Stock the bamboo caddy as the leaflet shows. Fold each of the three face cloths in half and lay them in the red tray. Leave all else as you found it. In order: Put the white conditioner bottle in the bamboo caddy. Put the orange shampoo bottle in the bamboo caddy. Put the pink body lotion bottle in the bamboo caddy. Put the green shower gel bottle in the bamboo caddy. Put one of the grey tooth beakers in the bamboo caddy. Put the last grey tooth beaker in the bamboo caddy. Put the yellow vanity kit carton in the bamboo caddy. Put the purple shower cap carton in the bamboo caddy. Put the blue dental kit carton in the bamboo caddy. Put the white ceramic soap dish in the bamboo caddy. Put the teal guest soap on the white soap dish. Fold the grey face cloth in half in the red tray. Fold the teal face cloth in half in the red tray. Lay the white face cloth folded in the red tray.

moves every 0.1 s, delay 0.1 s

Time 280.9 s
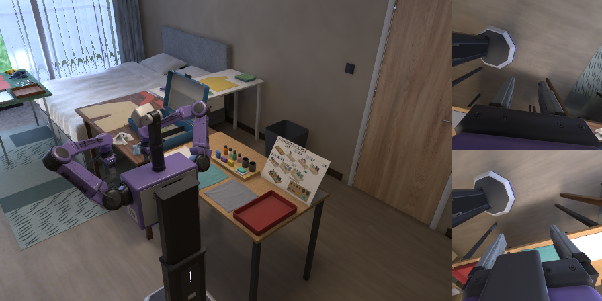C531 R387783690500600500445501584094e467698692 L341778651500600500427500569050e320701571

B530502498
B519502497
B508502496
B502502493
B501502489
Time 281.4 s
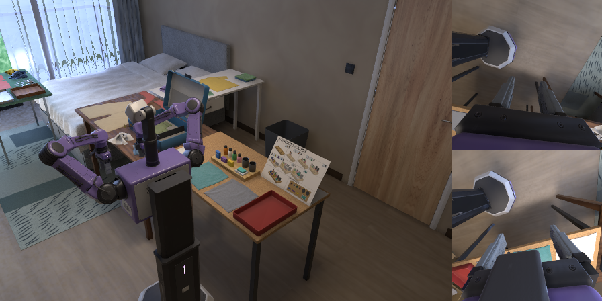C531 R380783699500600500445501584094e458698704 L334778660500600500428501569050e311701582

B503501483
B505501477
B507501470
L500500502 B508501463
R502500500 B509501456
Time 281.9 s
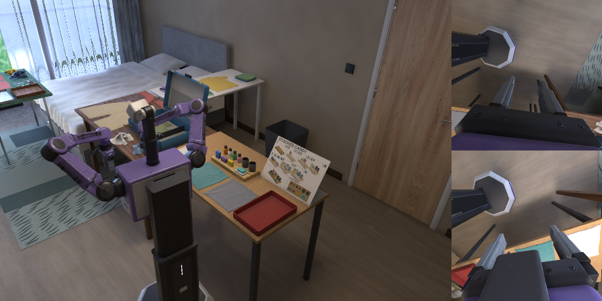C531 R386783703500600500452500588094e464698702 L337777668500600500433500574050e309701590

B510501451
B511501445
B513501439
R500500501 B514501433
B515500427
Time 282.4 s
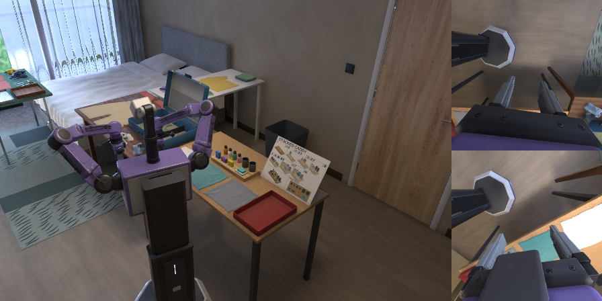C531 R402782712500600500469500595094e478698698 L347777687500600500448500585050e305701615

L501500501 B516500422
L502500500 B517500419
R501500500 B517500415
B518500410
B519499407
